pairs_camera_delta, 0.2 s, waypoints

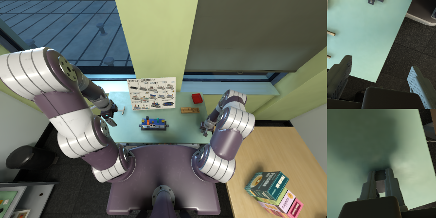R 340 190 943, -1 53 85, 97 22 -13, 15. L -304 52 679, 0 53 85, 16 84 -53, 94. Base. Head 0 58. Camera 916, 0 -53 -85

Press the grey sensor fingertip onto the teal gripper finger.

R: position x=-3 y=-5 z=-6 grip=-15 | L: grip=+1 | base forward=+0 left=+0 turn_left=+0.0
